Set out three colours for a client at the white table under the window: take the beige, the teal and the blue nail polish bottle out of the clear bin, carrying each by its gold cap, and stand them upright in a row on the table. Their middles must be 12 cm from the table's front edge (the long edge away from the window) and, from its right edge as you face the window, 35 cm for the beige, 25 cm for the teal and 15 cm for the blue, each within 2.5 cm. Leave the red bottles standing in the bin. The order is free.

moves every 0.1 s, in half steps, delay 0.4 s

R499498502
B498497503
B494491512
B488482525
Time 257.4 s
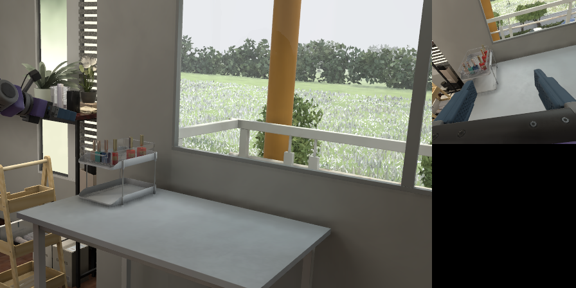C511 R384551620553528580583504444094e317486561

R503500497 B481472537
B476463547
B473457556
B470452563
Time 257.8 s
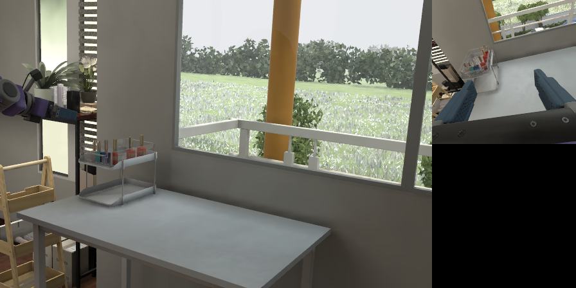C511 R385551621551528581584504445094e319486560

B467448569
B465445572
B465445572
B466446571
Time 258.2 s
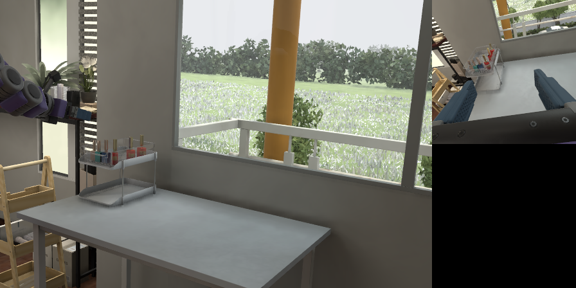C511 R396551622537528588592504460094e338487553

B468448568
B470452562
B473459554
B477466546
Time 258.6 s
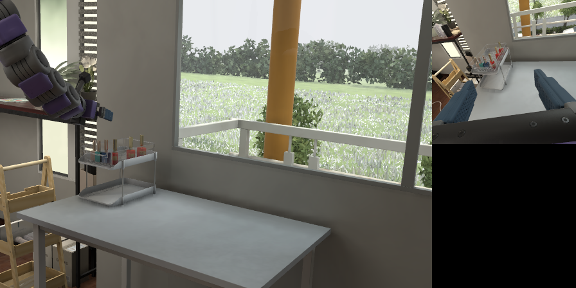C511 R410551626517528594598504481094e367486546

B483475535
B489483522
B495492510
hold
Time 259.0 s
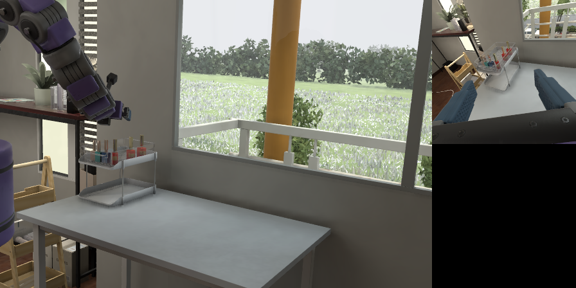C511 R421552632500528596600505499094e394486546

hold
hold
hold
hold
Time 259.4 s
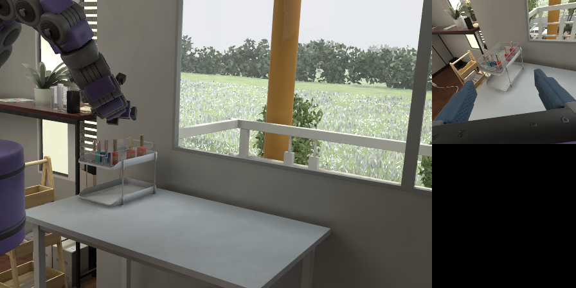C511 R424551635494528596600504505094e403486546

hold
hold
hold
hold
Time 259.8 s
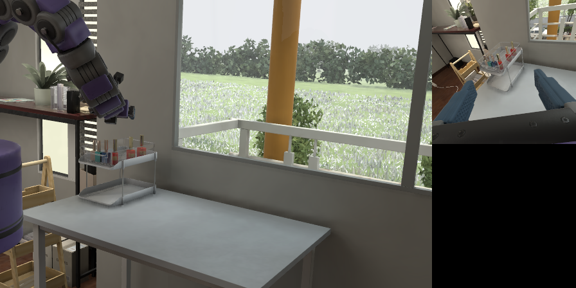C511 R422551635495528596600504505094e403486547

R493514512494498504460
R486532527485498509460
R480546542477498512460
R475556548472498514460
R474564550468498515460
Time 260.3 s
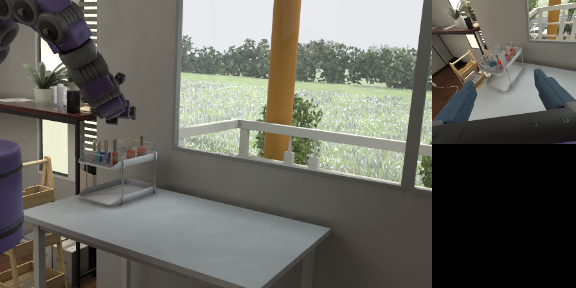C511 R423551635494528596600504504094e404486547

R474564552467500512460
R474564552466502509500
R473564554466504507500
R477562555466508503500
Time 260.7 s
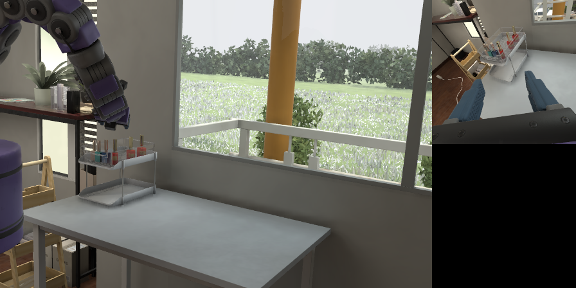C511 R420559641490539592599512505066e408485559

R477560560464512498500
R479554569466514492500
R481546576472516488500
R484530569479516487500
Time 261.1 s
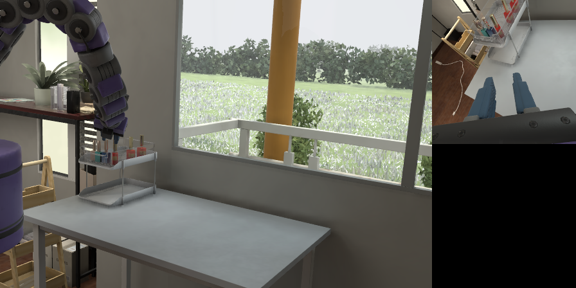C511 R414576655485561578597523500026e410485580

R486514559487514486500
R485506555493514486500
R485504557495514487500
R484500558499514487500e479552515
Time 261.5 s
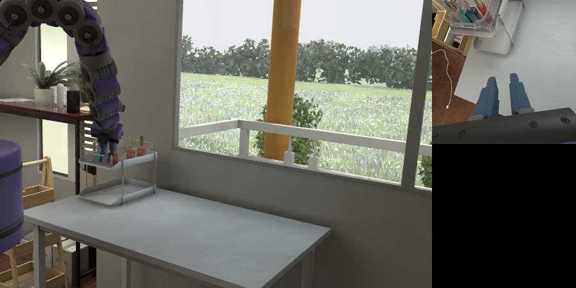C511 R410588668493577564597520488022e406488602

R481494561502514486500e475546524
R476488568504514484500
R467480582512516483500
R458470589518516484500
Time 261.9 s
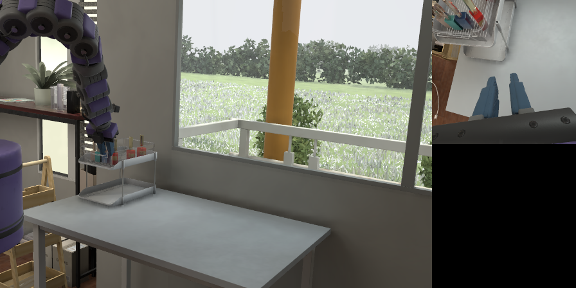C511 R406593681506582556597510476022e402496608

R450462592521514485500
R450460581523514488500
R453464565522512490500e455500559
R458466552520506493500e464492550
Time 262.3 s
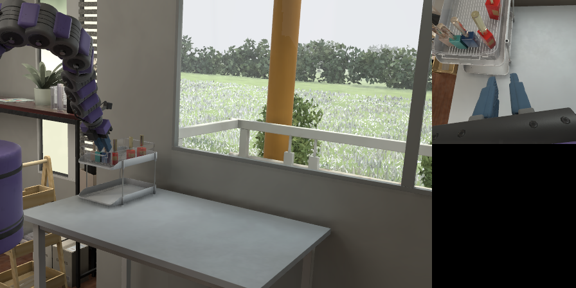C511 R402593696519581556594501467022e395503618

R468472539515504495500e472492540
R479482524510504498500e480498526
R490488509e494500515
hold
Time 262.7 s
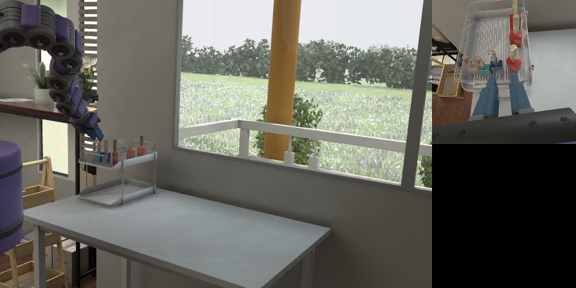C511 R390585716534568565590498456022e384503632

hold
hold
hold
hold
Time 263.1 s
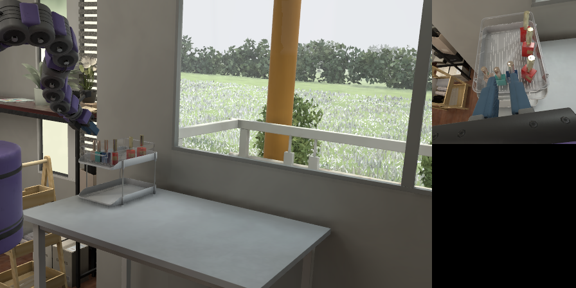C511 R385582722536562569589500454022e380502638

R497494497
hold
hold
R499496497
hold
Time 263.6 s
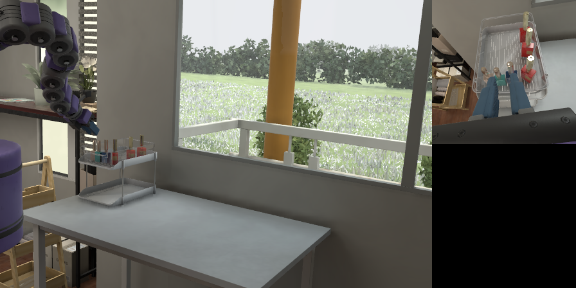C511 R385582722536562569589500454022e380502638

hold
R508508506
R522520516502502501500
R527528522e494504545
R527530524
R523526527500502500500
R521526526
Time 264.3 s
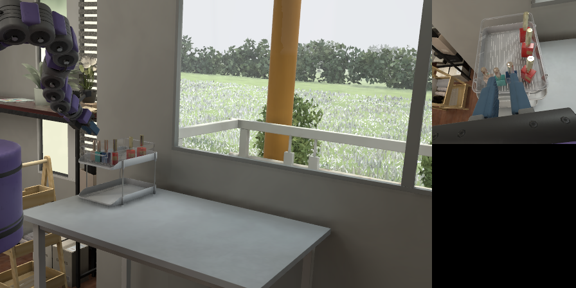C511 R386582723536562569589500454022e380502639

R513522525
R510516522
R507510514e489496541
R505508509
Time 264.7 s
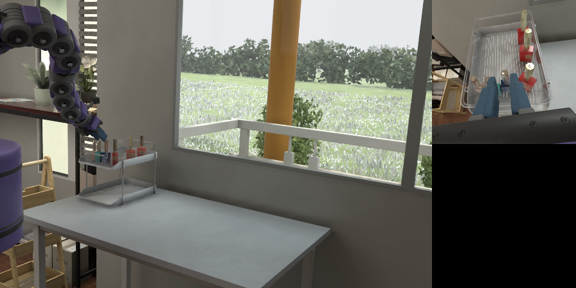C511 R392589729537562569588500453022e379505647

R503506503
hold
hold
hold
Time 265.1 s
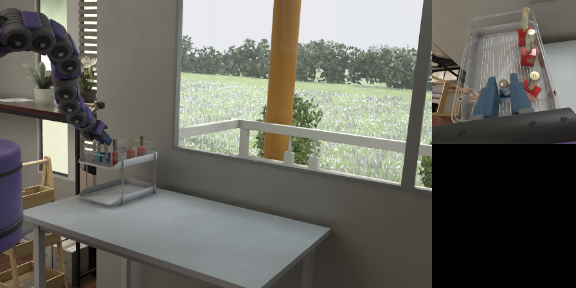C511 R395593734537562569588500452022e377508653

R496496498500500500478
hold
hold
hold
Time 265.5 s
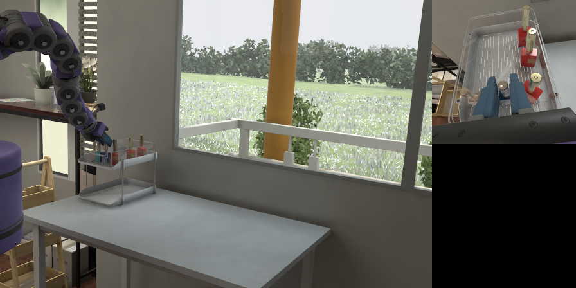C511 R396595735537562569588500452022e376508655

R499496497
R499482497
R499462497
R499436497
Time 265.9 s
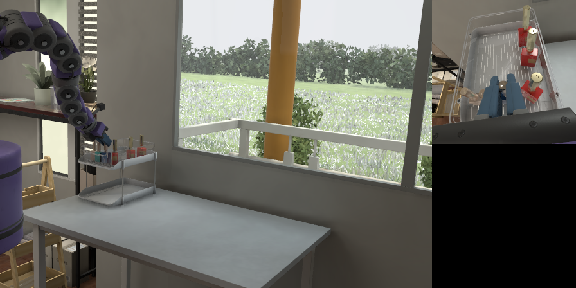C511 R396595735537562569588500452013e376508655

R500416496
R503400493500502500500
R507396488500508500500e472408490
R525412467500512500500e483420480
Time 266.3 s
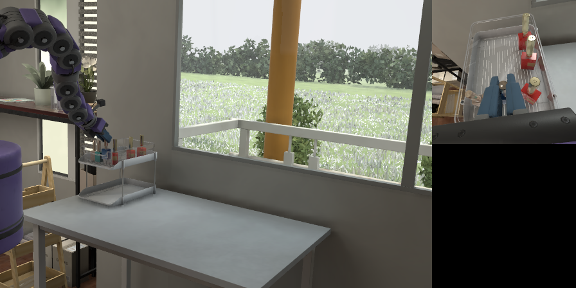C511 R396589735537562569588500452013e376505654

R548434442500514500500e506440459
R566464422500514500500e530470445
R572486418500516500500e542492442
R573506416500518500500e546506443
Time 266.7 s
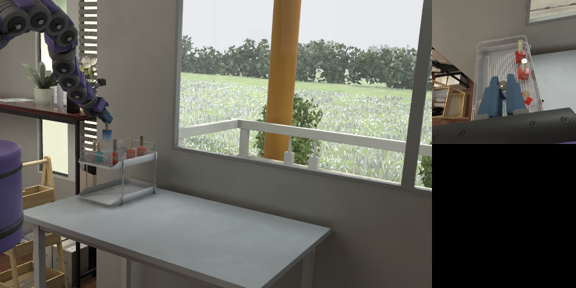C511 R397571734539562568586500450013e373487651

R574516414500518500500
R572522413498520499500
R571524415498520499500
R570528417500522500500e540526452
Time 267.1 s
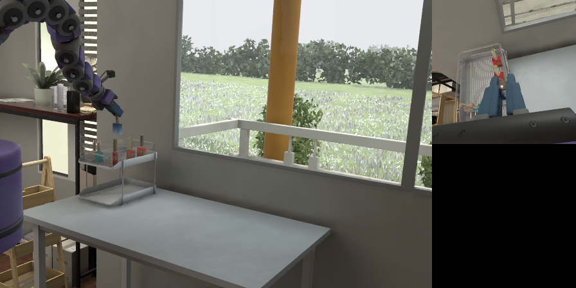C511 R412562717547562563580501440013e378479639

R569530414499522502500
R566532415499522502500
R567530418500522500500
R570530417500524500500
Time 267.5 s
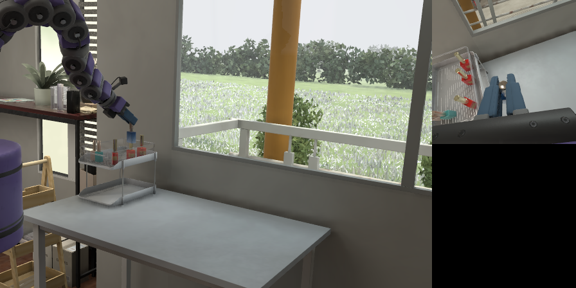C511 R426567701555561557572500430013e389483626

R567532418500524500500e531532463
R566532417498524499500e529530469
R566532417498524499500e527534466
R566532417500524500500e527536468
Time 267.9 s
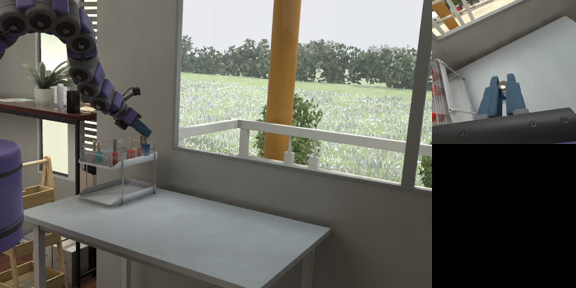C511 R444575681564562546557501418013e398491614

R566532417500524500500e526534470
R566532417500524500500e526526479
R566530417501524498500
R566532417500522500500
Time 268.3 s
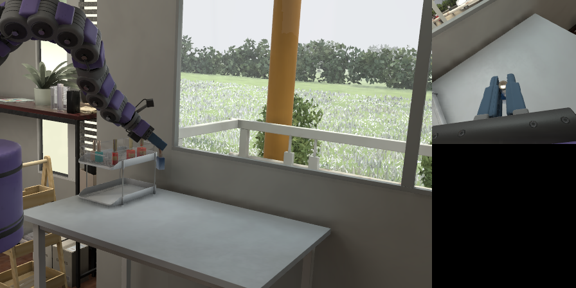C511 R460583664571562533542500409013e405498606

R563532418500522500500e528524495
R566530417501522498500e530522502
R563534418500520500500e533524505
R563530418498520499500e533524505
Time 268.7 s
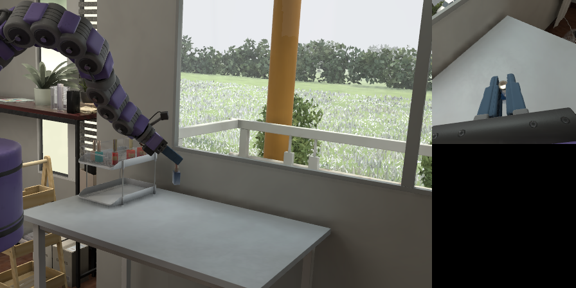C511 R475591646576562520525501403013e410505599

R565530419498520499500e527534507
R568534438504518502500e524540515
R567534435503518499500e525546517
R558544425501516498500
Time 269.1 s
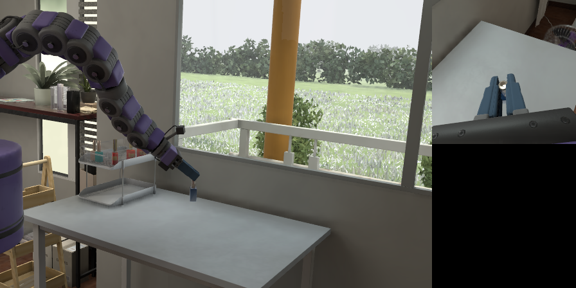C511 R490599627578562508510500400013e417510597

R556550428499514497500
R546562437498514499500
R540568447500512500500
R526566465500508500500
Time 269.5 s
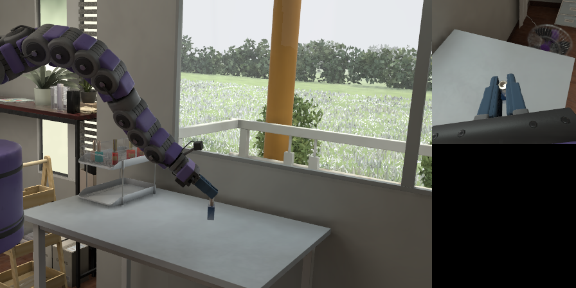C511 R503607613578563499498501400013e422519598

R512562481e528564512
R502548494501502498500e525544502
R496536500e517532501
R495518502e509520504
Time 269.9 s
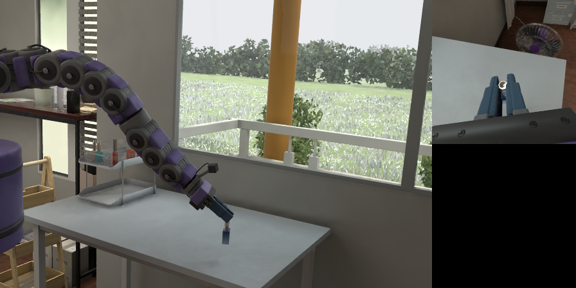C511 R516623597577563490487501401013e427535603

R497502501e505510504
hold
hold
hold
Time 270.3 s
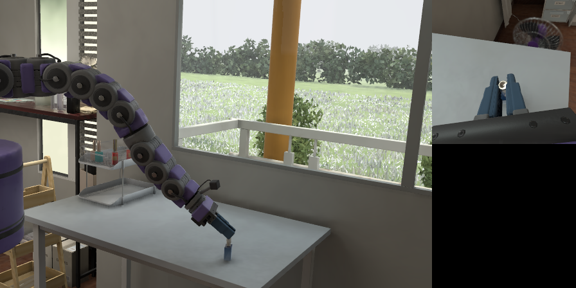C511 R517633596578562489485501401013e432545605

hold
hold
R499496502
hold
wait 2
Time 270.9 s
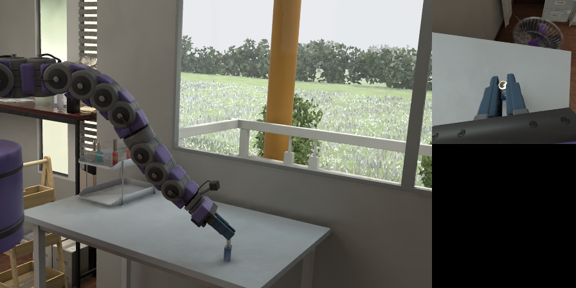C511 R517634596578562489485501401013e432545604

R500496496
R503496493
R506498492e512506498
R506498492
R506498492
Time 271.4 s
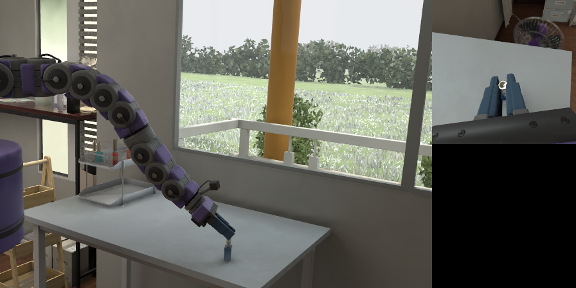C511 R517633597578562489486501401013e432546605

R502500494
R500502496
R499504497
R499508497
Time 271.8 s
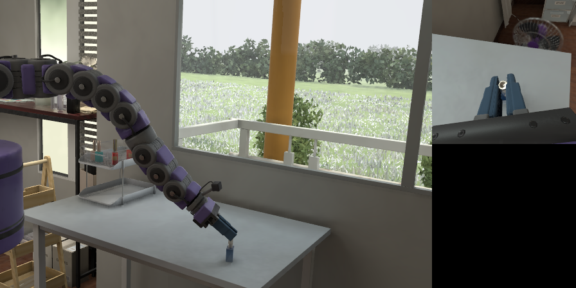C511 R519634595578562489485501401013e433546603

R498496499
hold
hold
hold
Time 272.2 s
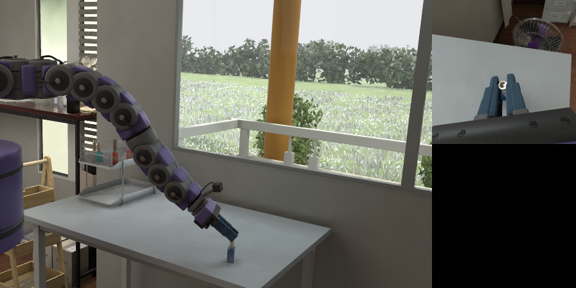C511 R519634595578562489486501401013e434547603

hold
hold
R499496497500500500510
R499496497500500500509
hold
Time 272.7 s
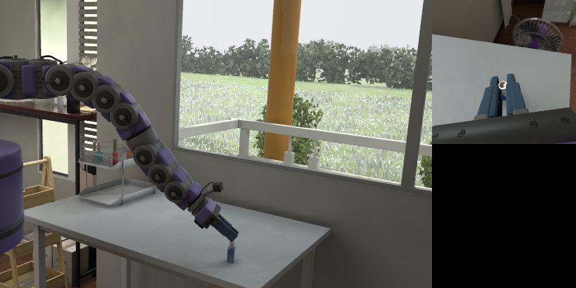C511 R519634595578562489486501401013e434547603

R498498499
R494490499
R487470501
R473450506
R459434520500498500500
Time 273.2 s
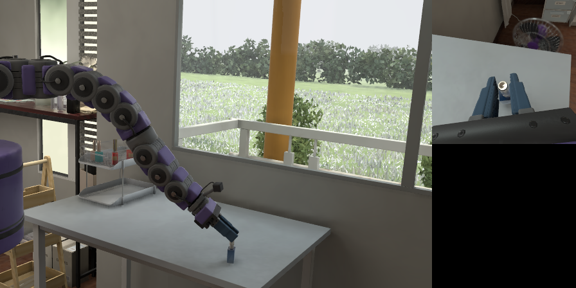C511 R519634594578562489486501401022e434546603

R441438538499494502500
R432448554501490503500
R427460569500488504500
R426468573499486506500
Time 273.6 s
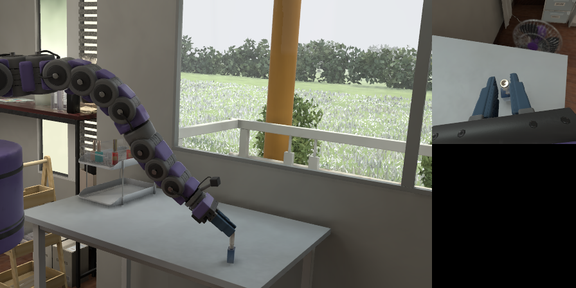C511 R516628595578562489486501401022e432540601

R422474576499482506500
R424470576500480504500
R421474577501478507500
R423472578499478506500
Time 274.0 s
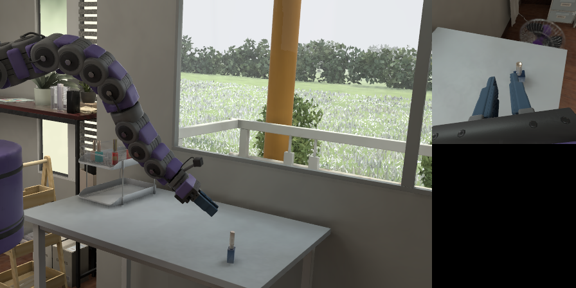C511 R503618605578563494491501400022e426525599

R425472575498478504500
R421474577501476503500
R423470578501474503500
R423472580499474502500
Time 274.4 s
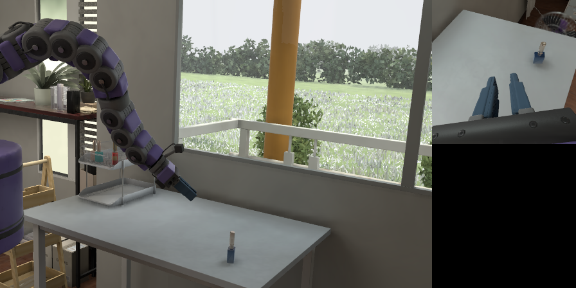C511 R486612622575566504505500400022e420516600

R425470579500474500500
R421470579502474501500
R421472577502472501500
R421474577500472500500
